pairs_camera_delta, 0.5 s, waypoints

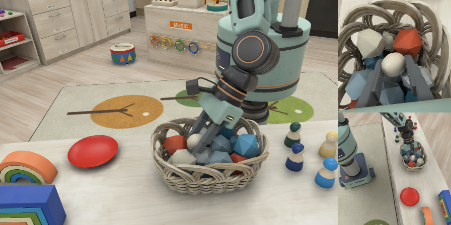R 51 74 596, -50 81 31, -30 -50 81, 33. Camera 450, -4 -84 -53

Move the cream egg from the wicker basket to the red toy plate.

position x=+0 y=-9 z=-4 rotation rx=+0.0 ry=-0.1 rz=-0.2 grip=-33
